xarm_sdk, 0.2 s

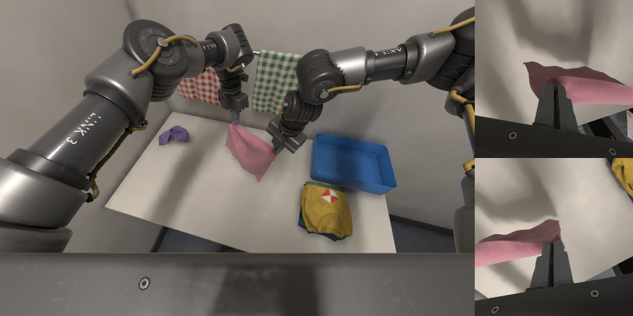R 483 -135 272, 10 10 -99, -71 -69 -14, 3. L 628 7 272, -10 -10 -99, -71 -69 14, 4. Base. Head 0 56. Camera 122 0 759, 56 0 -83, 0 -100 0
right.set_servo_cartesian([483.0, -135.0, 272.0, -171.9, 0.1, -45.9])
right.set_gripper_position(21)
left.set_servo_cartesian([628.5, 7.0, 271.7, 171.9, 0.1, -45.8])
left.set_gripper_position(27)
base.move(0.0, 0.0, 0.0)
head.move(0.0, 56.0)

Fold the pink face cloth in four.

right.set_servo_cartesian([485.4, -137.6, 271.5, -171.9, 0.1, -45.4])
right.set_gripper_position(0)
left.set_servo_cartesian([628.5, 6.5, 269.2, 171.9, 0.1, -45.4])
left.set_gripper_position(9)
base.move(0.1, 0.0, 0.0)
